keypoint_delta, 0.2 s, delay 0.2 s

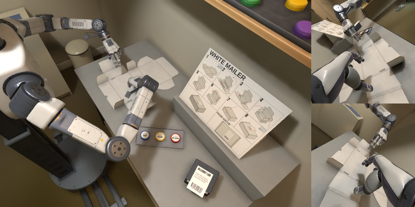R -113 881 690, -7 99 13, -56 -14 82, 81, tips 15 0 124, 23 94 126, 7 97 125, -10 41 66, -22 40 59. L -261 881 926, 7 99 -11, -61 13 78, 83, tips 15 3 124, 23 -94 126, 6 -96 125, -10 -40 66, -22 -39 59. Base. Camera 997, 0 82 57, 100 0 0

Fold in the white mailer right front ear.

R429505464496494555534498496t500520500i500484500m500483500r500500500l500500500 L539499434489493483498510551t500492500i500506500m500505500r500500501l501500499 B500500500
